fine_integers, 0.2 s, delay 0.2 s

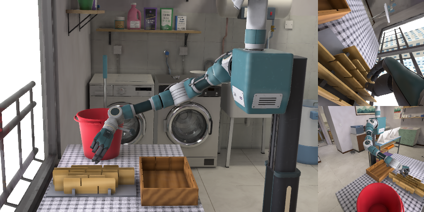R 638 -278 859, 49 3 -87, 5 100 6, 10, tips 15 34 125, 21 60 126, 4 59 125, -10 38 59, -21 37 55. Base. Camera 567 1438 1502, -11 -97 -23, -99 11 2
63839,-27803,85859,840,26266,631,975,1522,3440,12475,2073,5956,12569,373,5874,12528,-1011,3768,5860,-2111,3746,5483,0,0,0

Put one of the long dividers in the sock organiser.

64740,-28063,83751,835,26266,630,988,1460,3359,12500,2072,5962,12568,427,5930,12552,-1032,3760,5877,-2037,3762,5460,-17,-2,2
